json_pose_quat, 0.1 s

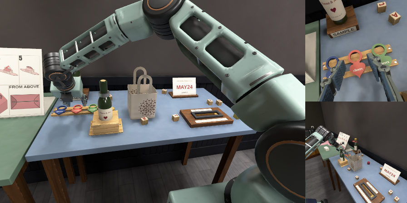R 616 437 59, 64 4 -77, 3 -100 -3, 56. Camera -71 257 424, 86 -22 -46, -21 -97 8
{"arm": {"position": [0.616, 0.437, 0.059], "rotation": [0.017, -0.941, -0.008, -0.338], "gripper": 0.056}}

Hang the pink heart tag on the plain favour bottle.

{"arm": {"position": [0.618, 0.440, 0.042], "rotation": [0.018, -0.941, -0.010, -0.338]}}
